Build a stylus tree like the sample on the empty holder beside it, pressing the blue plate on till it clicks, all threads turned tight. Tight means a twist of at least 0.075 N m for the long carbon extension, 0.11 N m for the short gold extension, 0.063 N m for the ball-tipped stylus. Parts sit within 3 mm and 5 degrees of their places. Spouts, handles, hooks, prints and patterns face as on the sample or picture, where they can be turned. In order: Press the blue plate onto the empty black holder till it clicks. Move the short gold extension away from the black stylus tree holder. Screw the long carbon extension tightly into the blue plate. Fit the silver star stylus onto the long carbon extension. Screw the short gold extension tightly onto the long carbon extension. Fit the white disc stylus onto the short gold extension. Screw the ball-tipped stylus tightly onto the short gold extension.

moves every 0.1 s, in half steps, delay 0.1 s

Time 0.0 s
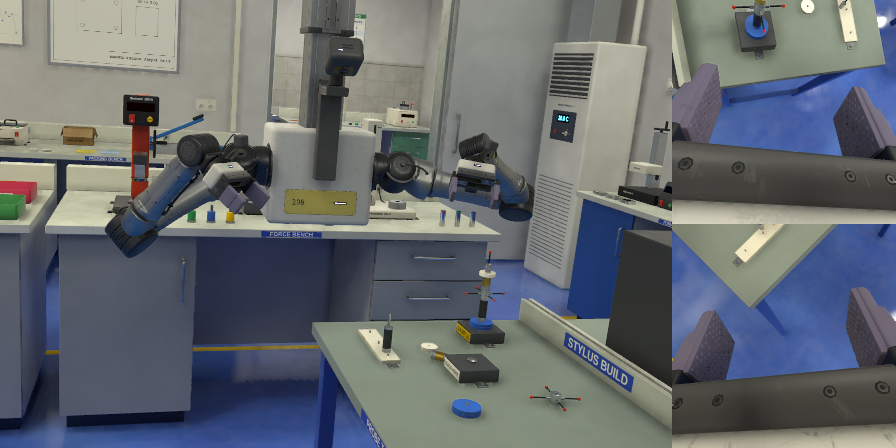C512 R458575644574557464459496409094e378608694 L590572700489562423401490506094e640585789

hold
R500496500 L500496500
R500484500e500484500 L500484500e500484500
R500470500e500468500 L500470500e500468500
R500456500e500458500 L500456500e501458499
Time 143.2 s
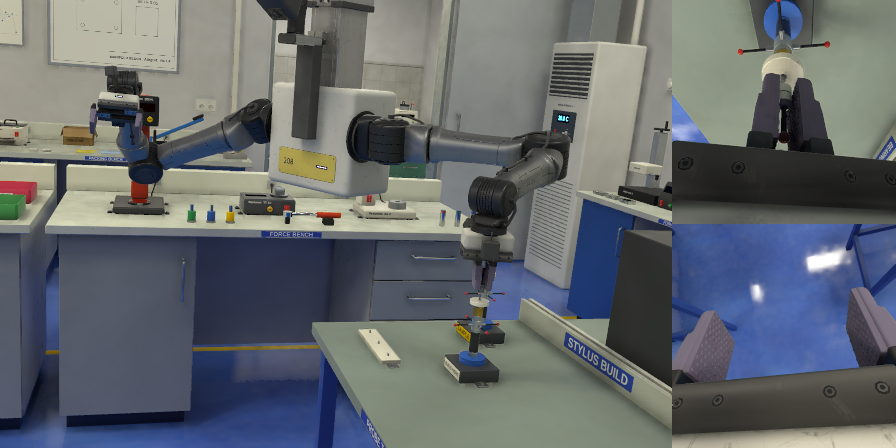C512 R366545694513557419402496482094e361577789 L578599598500600499600500498011e621538666

L500510500
L500508500
L500506500
L500506500
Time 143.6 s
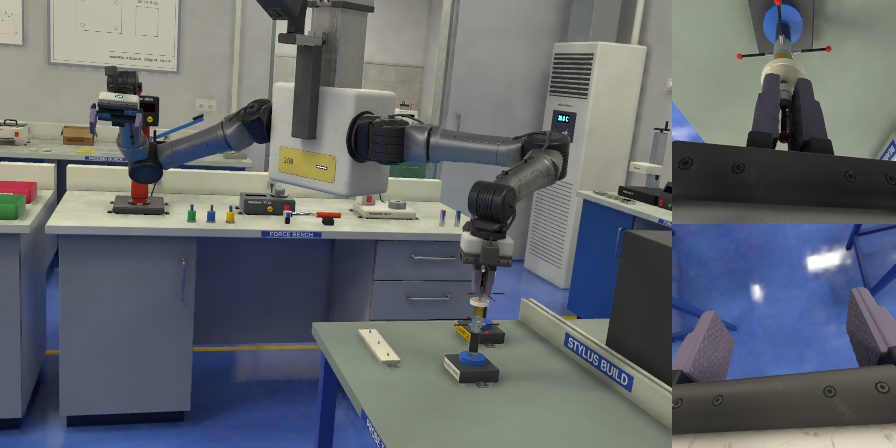C512 R366545694513557419402496482094e361577789 L578601598500600501600500498011e621538665

L500506500
L500506500
hold
hold
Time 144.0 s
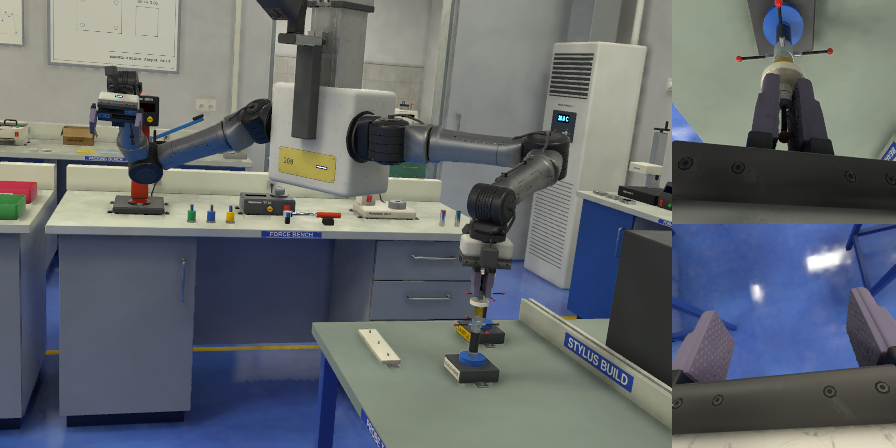C512 R366545694513557419402496482094e361577789 L578602598500600501600500498011e620538665

L500502500500544500500
L500502500500586500500e500504500
L499502501500606500500
L500502503501608501500
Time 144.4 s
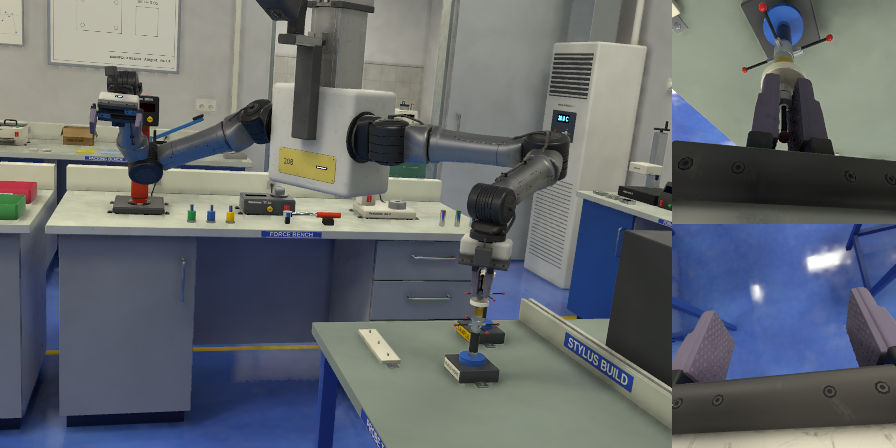C512 R366545694513557419402496482094e361578788 L578602598500600501591500460011e620537665

L500502500501608501500e501500501
L499500501501606501500
L499500501501606501500
L499500501501608501500e501502501
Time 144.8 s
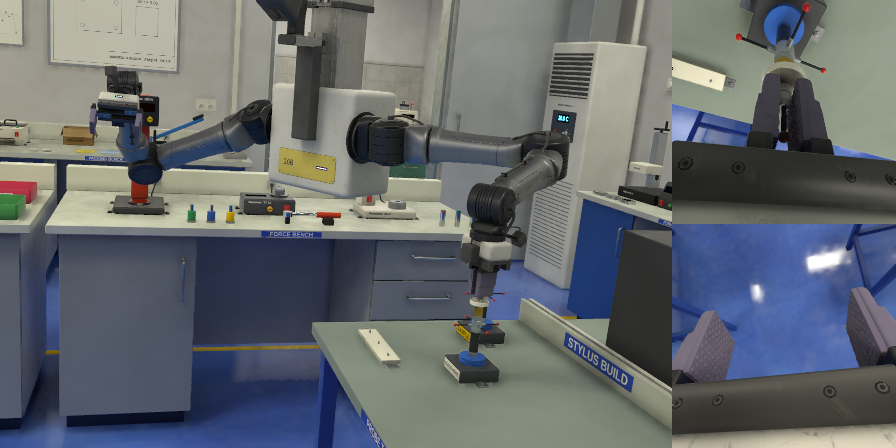C512 R366545694513557419402496482094e361578788 L578602598501600500545500411011e620538665

L499500501501608501500
L499500501500606503500
L499500501501606501500
L500500503501608501500e500502500
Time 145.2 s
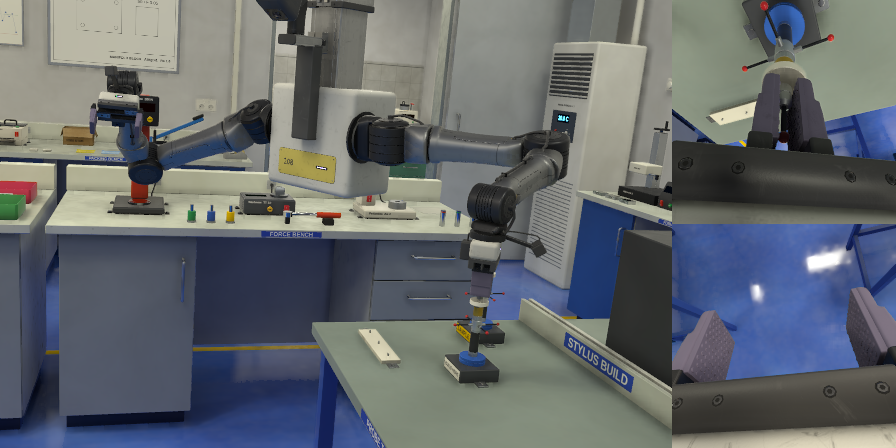C512 R366545694513557419402496482094e361578788 L578602598500600500461500408011e620537665

L500500503501608501500
L500500503501606501500
L499500501500606500500e500498500
L500500503501608501500
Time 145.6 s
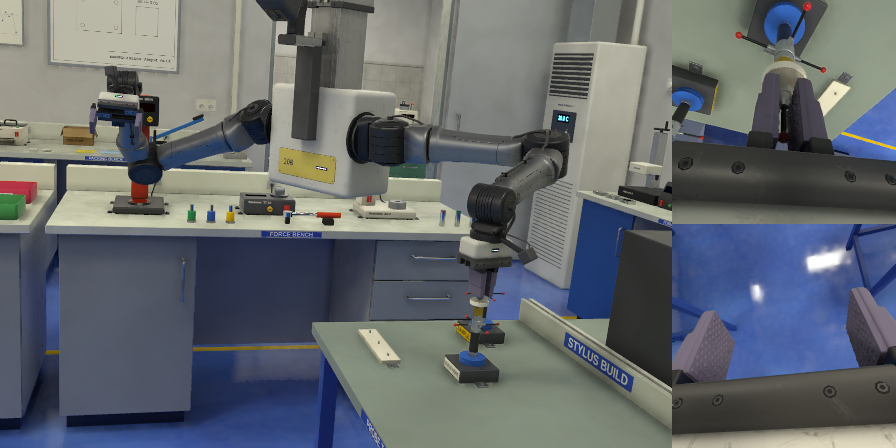C512 R366545694513557419402496482094e361578788 L578602598500600500407500462011e620537665

L500500503501608501500e500500500
L500500503501600501510
L500500503500566500507
L500500503501520501500
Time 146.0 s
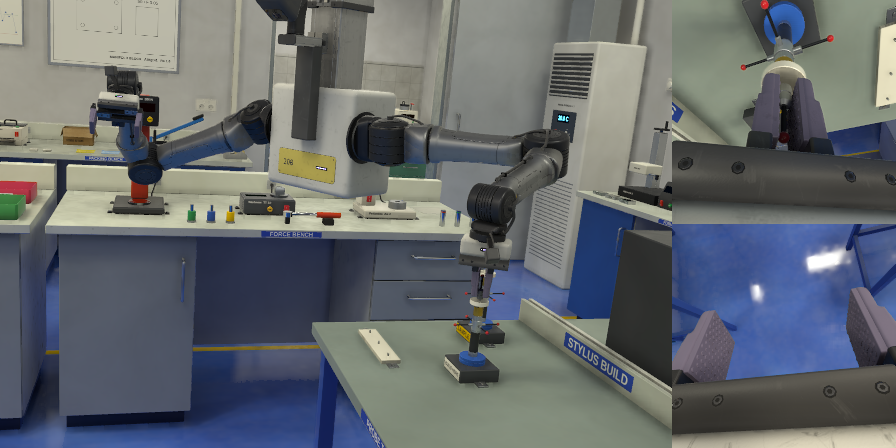C512 R366545694513557419402496482094e361578788 L578602598500600500404500528011e620536665

L500500503501460501500e500506500
L500500500500414500500
L501500499499392499500e500504500
L501500499500388500500
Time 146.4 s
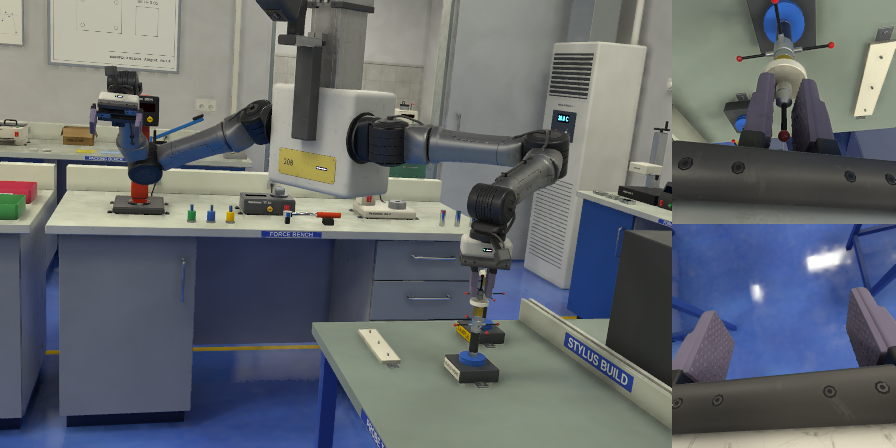C512 R366545694513557419402496482094e361578788 L578602598500600500400500499018e620537665

L500500500500386500500
L500500500500386500500e501506501
L500500500501388499500
L500500500501388499500
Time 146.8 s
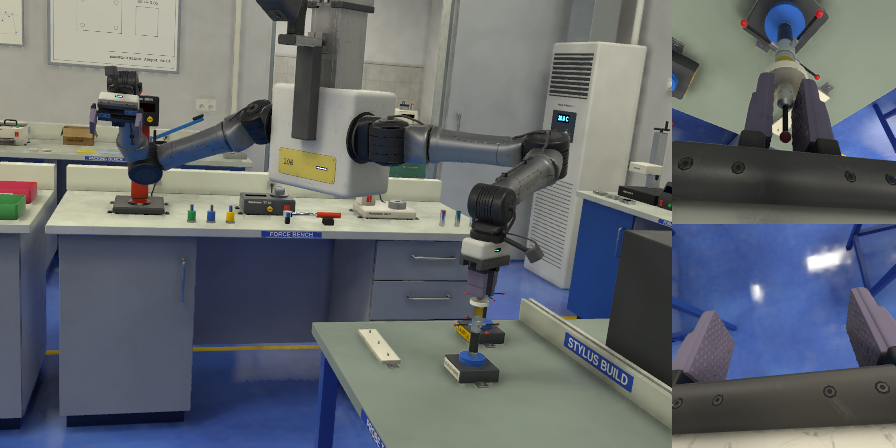C512 R366545694513557419402496482094e361578788 L578602598500600500433500426018e620537665

L500500500500388500500e500500500
L500500500500386500500
L500500500500386500500
L500500500501388499500e501504501
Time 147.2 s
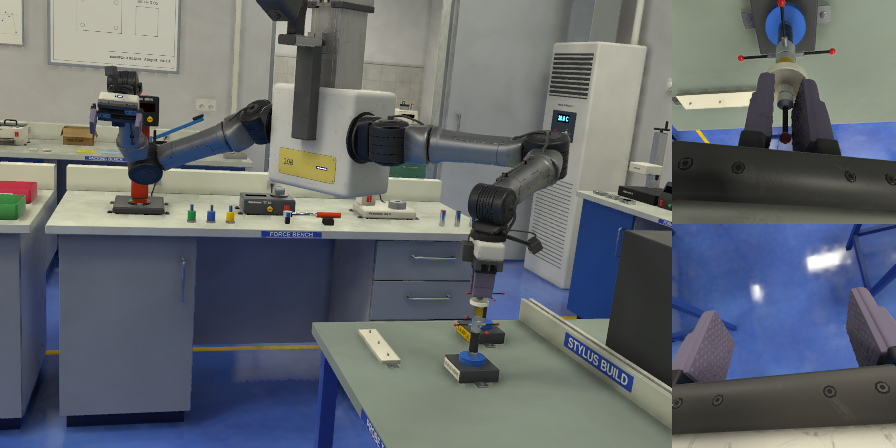C512 R366545694513557419402496482094e361578788 L578602598500600501498501400018e620537665

L500500500499388499500
L500500500499388499500
L500500500500388500500e501504501
L499500499500388500500
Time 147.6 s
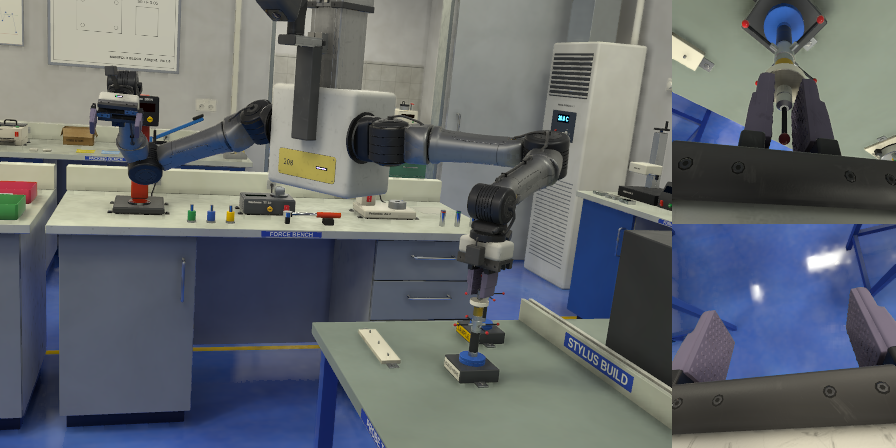C512 R366545694513557419402496482094e361578788 L578602598500600500572500430018e621537665

L500500500500386500500
L500500500500386500500e500498500
L500500500500388500500
L500500500500388500500e501506501
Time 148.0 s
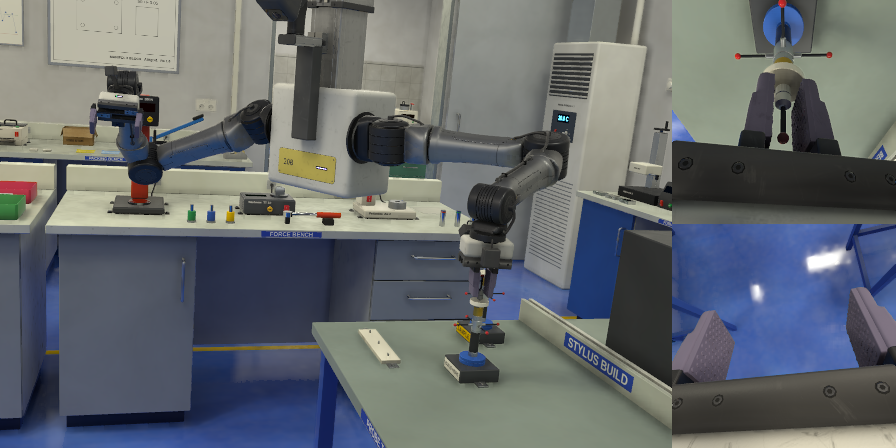C512 R366545694513557419402496482094e361578788 L578602598500600500599500515018e621537665

L500500500500388500500
L500500500500386500500
L500500500501386499500e501500501
L500500500500388500500
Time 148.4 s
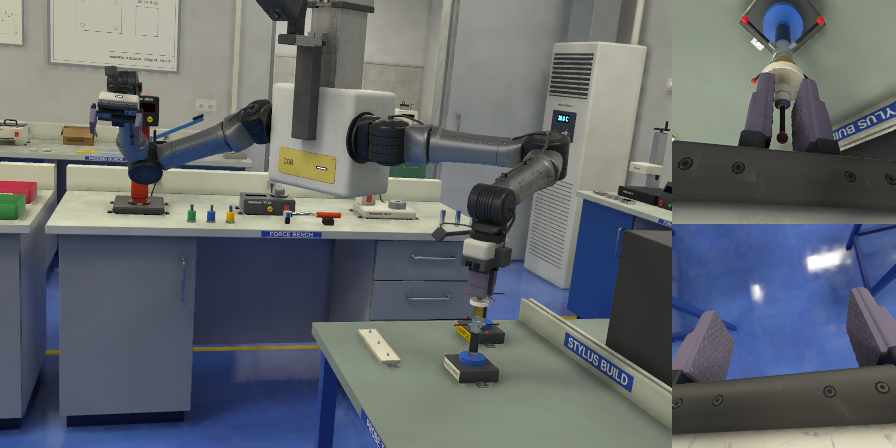C512 R366545694513557419402496482094e361578788 L578602598500600500565500576018e621538665

L500500500500388500500e500502500
L500500500500386500500
L500500500500386500500e501506501
L500500500500396500500
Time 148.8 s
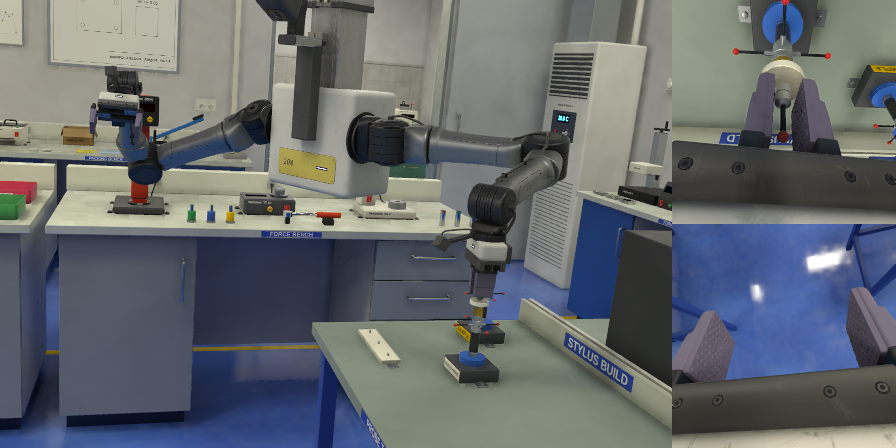C512 R366545694513557419402496482094e361578788 L578602598500600501478499597018e620538665

L500500500500434500500
L500500500500474500500
hold
hold
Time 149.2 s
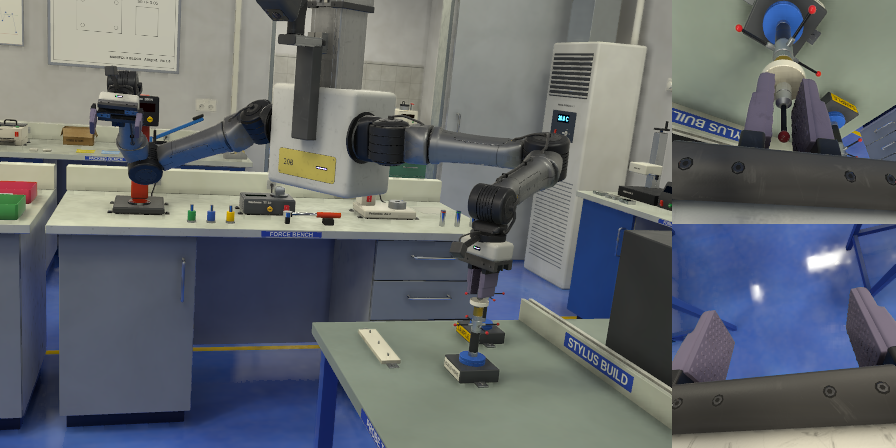C512 R366545694513557419402496482094e361578788 L578602598500600500441499581018e621538665

L500500500500498500482
L500500500500504500500
L500500500500544500500
L500500500500586500500e501504501
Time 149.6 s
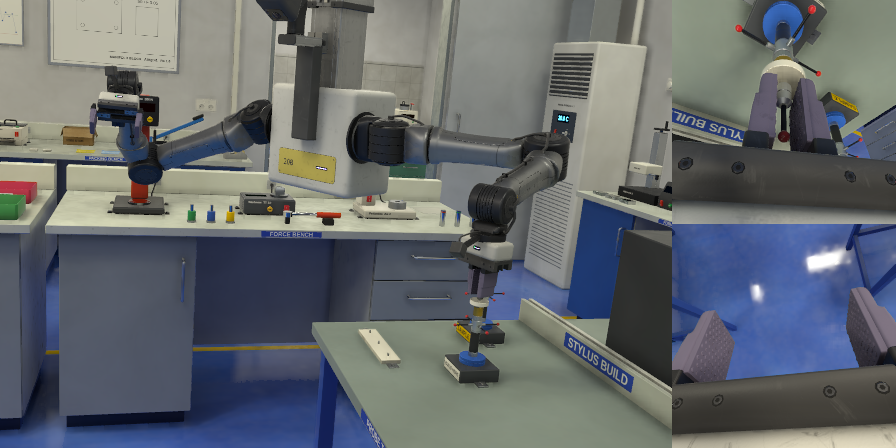C512 R366545694513557419402496482094e361578788 L578602598500600500445499583012e621538665

L499500501500608500500
L499500501500612500500
L499500501500612500500e501500501
L499500501500614500500
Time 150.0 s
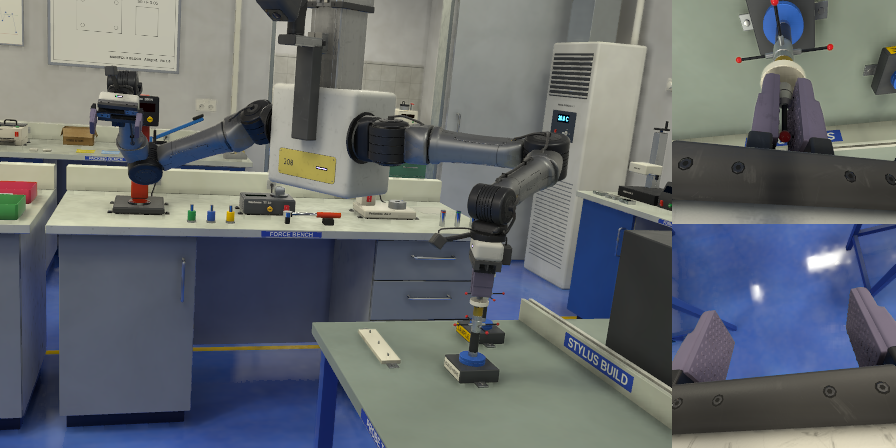C512 R366545694513557419402496482094e361578788 L578602598500600500518499598011e620538665

L499500501500614500500
L499500501501612501500e501500501
L499500501501612501500
L500500503501614501500
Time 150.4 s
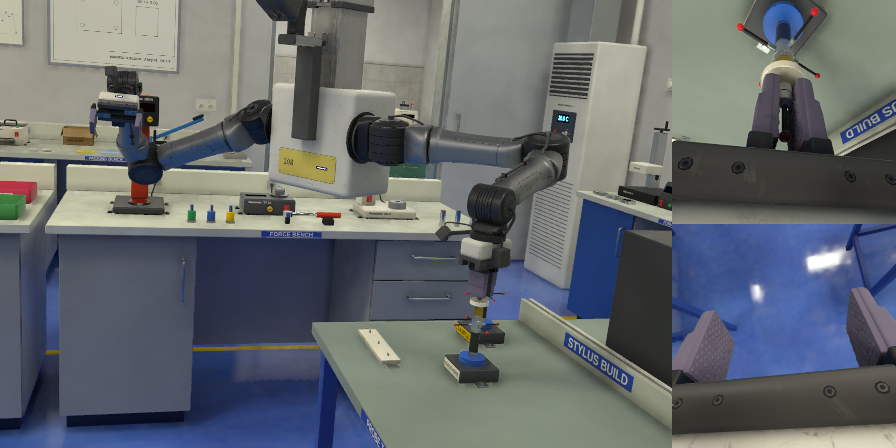C512 R366545694513557419402496482094e361578788 L578602598500600500578499562011e620538665

L500500503501614501500e500498500
L500500503501612501500
L500500503501612501500
L500500503501612501500e501504501
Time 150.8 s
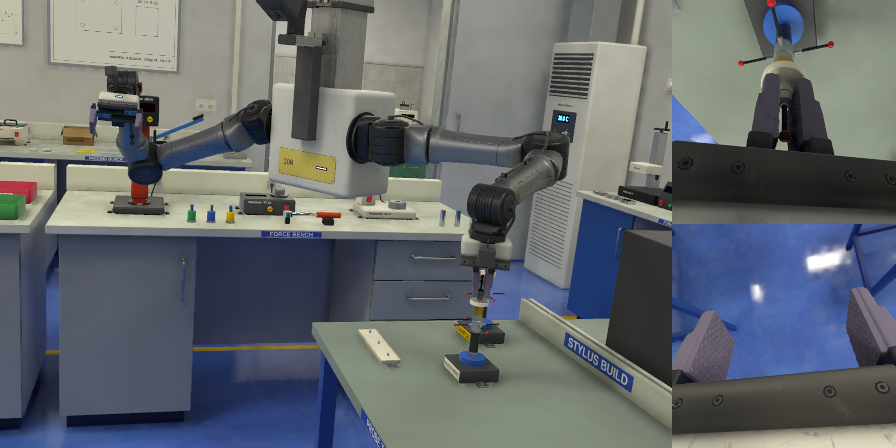C512 R366545694513557419402496482094e361578788 L578602598500600500597500475011e620538665

L500500503501612501500
L500500503501612501500
L500500503501614501500
L501500501500614500500e500502500
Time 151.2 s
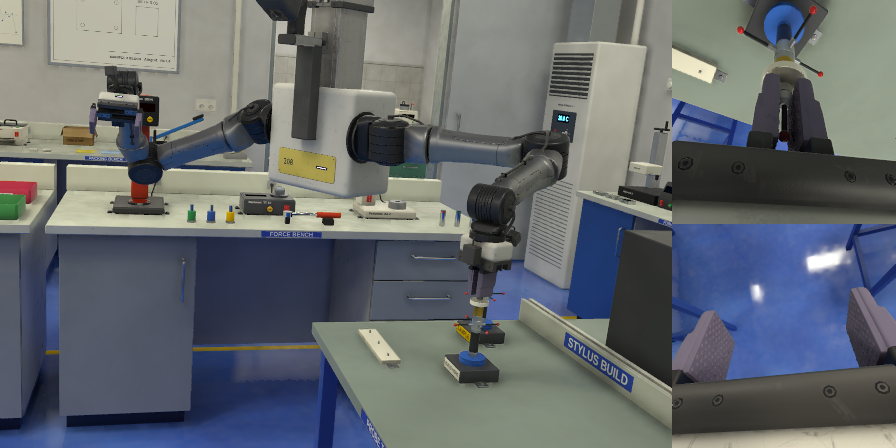C512 R366545694513557419402496482094e361578788 L578602598500600500548500412011e620537665

L501500501500612500500
L501500501501612501500
L501500501501612501500e500500500
L501500501500612500500
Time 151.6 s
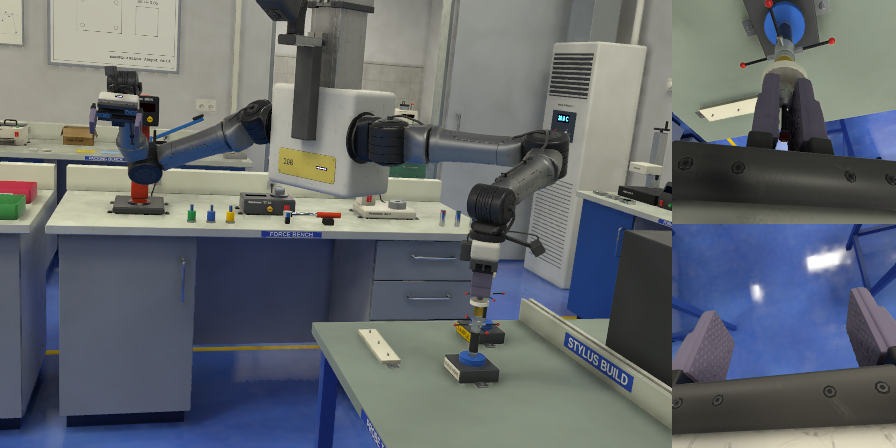C512 R366545694513557419402496482094e361578788 L578602598500600501468501405011e620537665

L501500501500614500500
L501500501500614500500e500500500
L501500501501612501500
L500500500501612501500
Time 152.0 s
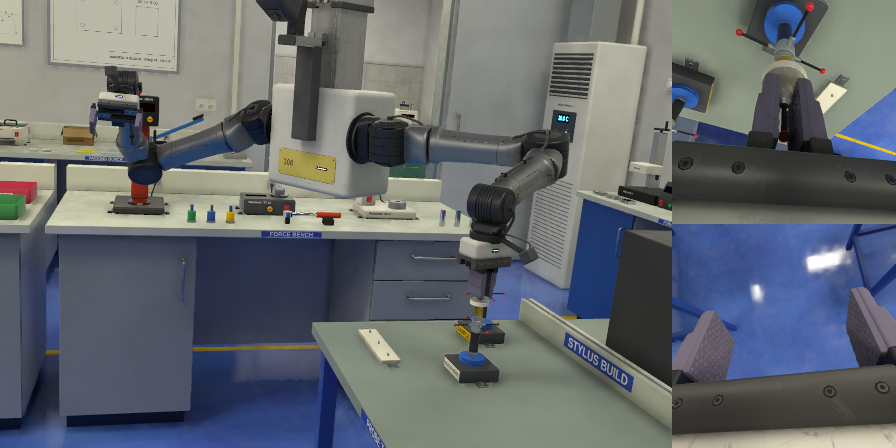C512 R366545694513557419402496482094e361578788 L578602598500600500409500459011e620537665

L500500500500612500500e501504501
L500498500500606500510
L500498500500570500507
L500498500501522501500
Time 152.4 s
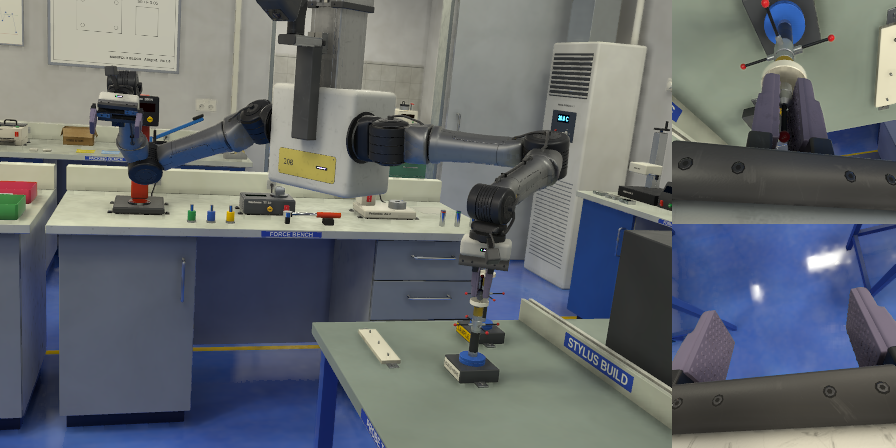C512 R366545694513557419402496482094e361578788 L578602598501600500406500534011e620537665

L500500500501462501500
L500500500500414500500e500502500
L500500500499392499500
L500500500499386499500
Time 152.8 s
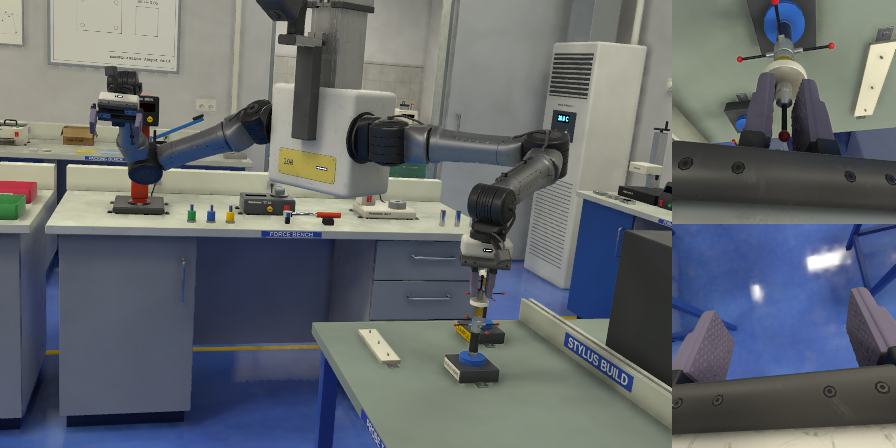C512 R366545694513557419402496482094e361578788 L578602598500600501400500499018e620537665

L500500500500386500500e501506501
L500500500500388500500
L500500500500388500500
L500500500500386500500e500500500
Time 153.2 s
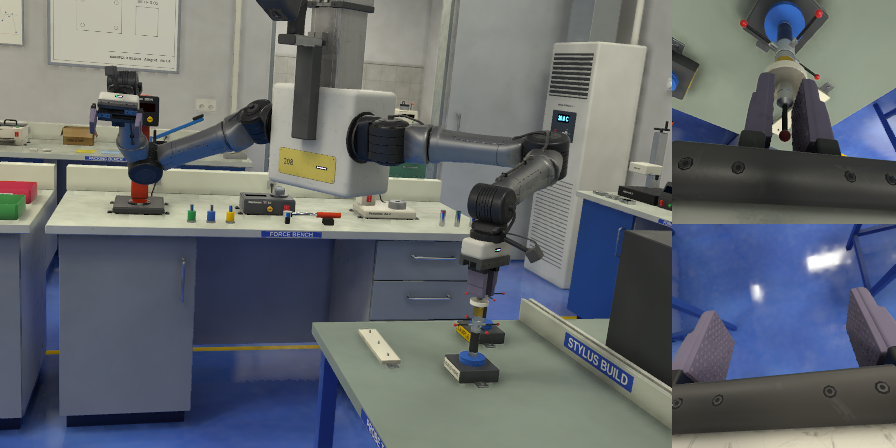C512 R366545694513557419402496482094e361578788 L578602598500600500432500426018e620537665

L500500500500386500500
L500500500501388499500
L500500500501388499500e501502501
L500500500500388500500
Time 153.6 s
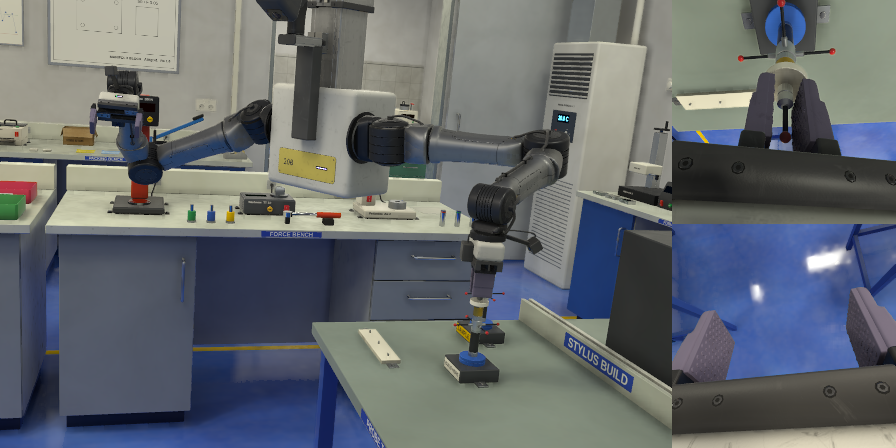C512 R366545694513557419402496482094e361578788 L578602598500600501508501400018e620537665

L500500500500388500500
L500500500500386500500e501504501
L500500500500386500500
L500500500500394500500
